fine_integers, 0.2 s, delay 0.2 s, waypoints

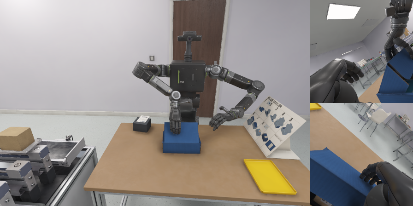R 474 -37 132, 1 0 -100, 99 16 1, 68, tips 15 4 124, 21 87 125, 4 88 125, -12 88 122, -28 90 109. L 450 190 158, 48 -59 -65, -52 41 -75, 59, tips 15 -10 125, 21 -83 125, 4 -83 125, -13 -84 122, -27 -86 109. Base. Camera 1474 30 727, -91 -20 -37, -20 98 -3
47425,-3700,13232,20308,23822,130,6845,1488,442,12405,2094,8743,12466,405,8831,12513,-1246,8773,12165,-2776,8997,10875,44968,18979,15849,-10781,24468,-11795,5858,1517,-962,12474,2074,-8303,12539,379,-8336,12504,-1258,-8401,12197,-2724,-8551,10886,0,0,0

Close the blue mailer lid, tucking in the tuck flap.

47184,-3912,12086,19952,23416,1113,5341,1572,759,12457,2092,8683,12472,409,8671,12523,-1241,8747,12162,-2777,9009,10872,44928,18946,15915,-10777,24486,-11754,5896,1512,-996,12474,2070,-8279,12539,383,-8293,12508,-1256,-8416,12199,-2717,-8567,10883,19,8,2
